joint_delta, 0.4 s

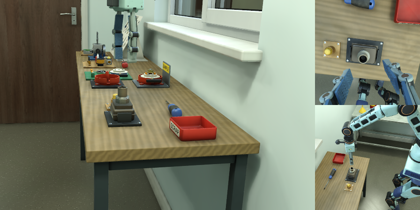R joints -39 33 -17 93 11 55 164, 499 237 1000, 0 0 -100, 57 -82 0, 66. Torso joints 396. Base. Camera 587 -805 1139, 1 96 -26, 100 0 4

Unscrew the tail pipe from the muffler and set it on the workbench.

R454526450485546497571500 B500500500
